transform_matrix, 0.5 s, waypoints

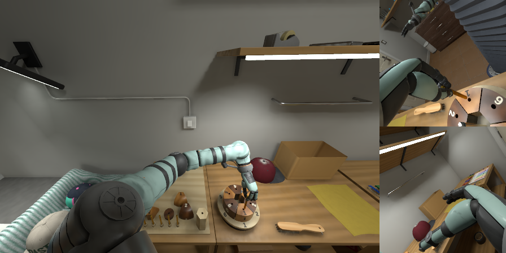R 320 -274 1075, 49 87 -2, 87 -49 6, 81, tips 13 -10 103, 18 89 104, 3 90 105. L 472 142 998, -3 -5 -100, 39 92 -6, 0, tips 12 -33 105, 18 -46 106, 3 -44 105. Base. Head 46 28. Camera 65 66 1539, 60 64 -48, 72 -69 -1
right matrix: -0.044 0.870 0.491 0.320 0.048 -0.489 0.871 -0.274 0.998 0.062 -0.020 1.075; gripper: 0.081; thumb: 0.013 -0.010 0.103; index: 0.018 0.089 0.104; middle: 0.003 0.090 0.105
left matrix: -0.919 0.393 -0.028 0.472 0.394 0.918 -0.050 0.142 0.006 -0.057 -0.998 0.998; gripper: 0.000; thumb: 0.012 -0.033 0.105; index: 0.018 -0.046 0.106; middle: 0.003 -0.044 0.105
base: 0.000 0.000 0.000
head: 0.809 0.489

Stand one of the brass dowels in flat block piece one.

right matrix: -0.045 0.870 0.491 0.321 0.049 -0.489 0.871 -0.274 0.998 0.063 -0.021 1.075
left matrix: -0.919 0.392 -0.035 0.471 0.394 0.918 -0.044 0.143 0.015 -0.054 -0.998 0.999; thumb: 0.013 -0.038 0.104; index: 0.017 -0.043 0.104; middle: 0.003 -0.042 0.104
head: 0.808 0.488
